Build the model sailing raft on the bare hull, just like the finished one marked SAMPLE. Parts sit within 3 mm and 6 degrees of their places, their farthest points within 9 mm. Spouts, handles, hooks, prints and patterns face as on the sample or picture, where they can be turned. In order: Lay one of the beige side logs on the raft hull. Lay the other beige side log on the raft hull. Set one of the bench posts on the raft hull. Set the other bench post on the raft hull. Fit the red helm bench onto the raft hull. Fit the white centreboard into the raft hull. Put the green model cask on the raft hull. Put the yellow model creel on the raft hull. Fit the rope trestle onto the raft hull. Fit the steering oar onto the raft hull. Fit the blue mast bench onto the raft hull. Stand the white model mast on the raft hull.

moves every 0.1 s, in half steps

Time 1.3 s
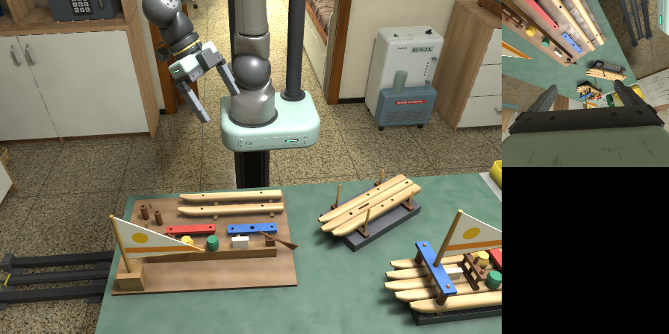C540 R475615438546586477551496586110e490541528

R500500500500500500460
R498506501501498502460
R496516499504496505460
R493534498505492511476
R489554497509488516500
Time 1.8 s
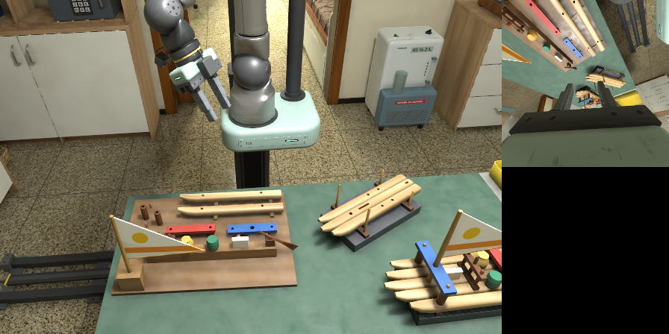C540 R474618438543588480548496588046e489541526

R485572498510484522500
R480584495512480528500
R478588494510480530500
R478588494509480531500
R476586494507478533500
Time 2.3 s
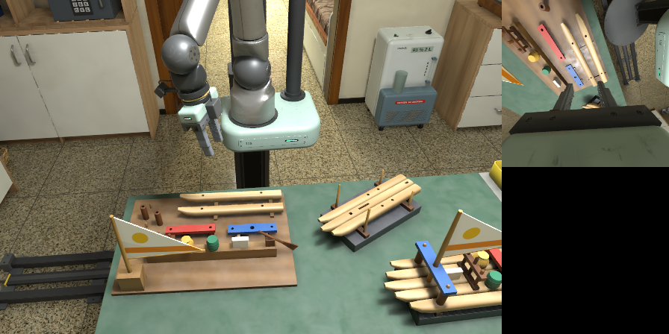C540 R467643437518598497530497595046e486542514

R475586492507478533500
R477586492507480531500
R477586492505478532500
R477584492503478532500
R477584492500478531500
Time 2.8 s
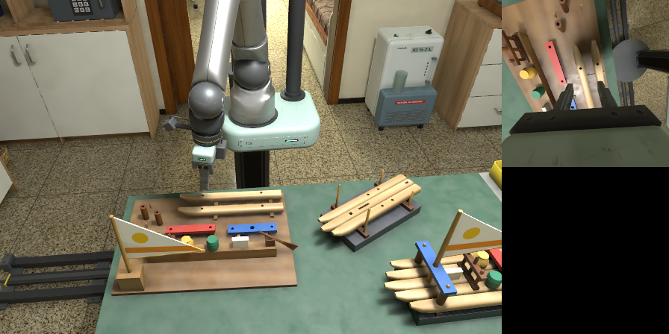C540 R461668434487599503510498599046e485546498

R478578489498480530500
R481568491499482527500
R486550494500486521500
R491530496497492513500
R496514499498496507500
